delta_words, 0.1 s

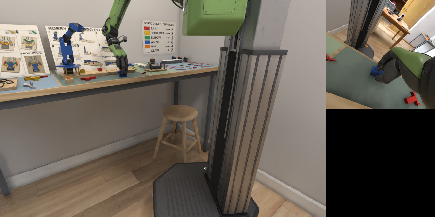R -219 157 953, -1 100 2, 54 2 -84, 22, tips 15 28 124, 24 64 126, 6 65 125, -10 40 66. Base. Camera 990, 0 37 93, 100 0 0

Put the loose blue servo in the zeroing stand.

R right 0 tipaway 0 close 8t500504500i500494500m500495500r500500500 B500500500
